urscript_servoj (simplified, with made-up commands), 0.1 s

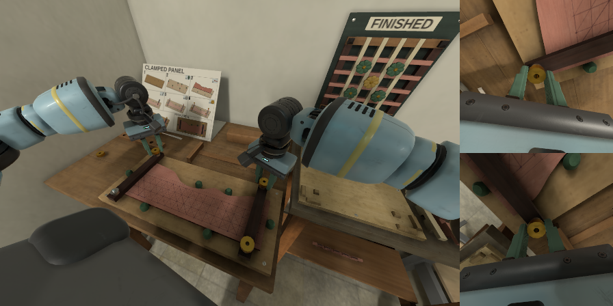R joints 127 -3 -92 73 95 -89 -89, 512 87 870, -1 1 -100, 26 96 1, 29. L joints 114 79 -76 102 -90 96 86, 461 484 872, -1 0 -100, -89 45 1, 29. Torso joints 323. Base. Head 29 41. Camera 215 40 1231, 66 36 -66, 48 -88 0
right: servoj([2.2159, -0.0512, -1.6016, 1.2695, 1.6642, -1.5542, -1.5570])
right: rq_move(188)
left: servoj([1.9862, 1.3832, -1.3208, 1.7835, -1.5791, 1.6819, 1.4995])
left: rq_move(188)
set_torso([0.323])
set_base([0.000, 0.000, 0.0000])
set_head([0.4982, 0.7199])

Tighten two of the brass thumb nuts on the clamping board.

right: servoj([2.2334, -0.0541, -1.6209, 1.2651, 1.6851, -1.5470, -1.0632])
right: rq_move(255)
left: servoj([1.9786, 1.3846, -1.3075, 1.7827, -1.5720, 1.6869, 1.0004])
left: rq_move(255)
set_torso([0.321])
set_base([0.000, 0.000, -0.0001])
